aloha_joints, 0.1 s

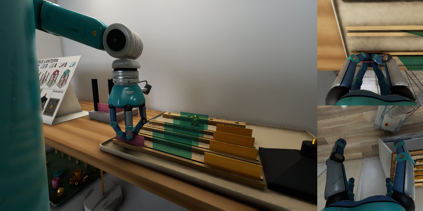R joints 107 78 -68 120 121 -99 10, 354 -246 1051, 0 0 -100, 50 86 0, 126, tips 0 -73 123, 72 0 123, 0 72 123, -72 0 123. L joints 58 105 -65 141 -89 71 30, 287 381 838, 0 0 -100, 92 -39 0, 6, tips 0 10 123, 11 0 123, 0 -9 124, -10 0 124. Torso joints 341. Base. Head 51 12. Camera 136 73 984, 61 76 -21, 78 -63 0
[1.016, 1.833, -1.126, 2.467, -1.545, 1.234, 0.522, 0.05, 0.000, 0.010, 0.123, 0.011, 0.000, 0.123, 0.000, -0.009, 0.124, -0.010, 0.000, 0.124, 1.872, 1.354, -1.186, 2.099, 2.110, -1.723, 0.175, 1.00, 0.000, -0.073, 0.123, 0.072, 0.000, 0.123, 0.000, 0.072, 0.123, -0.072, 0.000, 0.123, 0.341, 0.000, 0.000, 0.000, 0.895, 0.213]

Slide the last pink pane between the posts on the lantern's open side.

[1.019, 1.838, -1.123, 2.468, -1.539, 1.236, 0.518, 0.00, 0.000, 0.007, 0.121, 0.005, 0.000, 0.120, 0.000, -0.002, 0.120, -0.004, 0.000, 0.120, 1.872, 1.354, -1.185, 2.099, 2.110, -1.723, 0.175, 1.00, 0.000, -0.073, 0.123, 0.072, 0.000, 0.123, 0.000, 0.072, 0.123, -0.072, 0.000, 0.123, 0.341, 0.000, 0.000, 0.000, 0.895, 0.213]
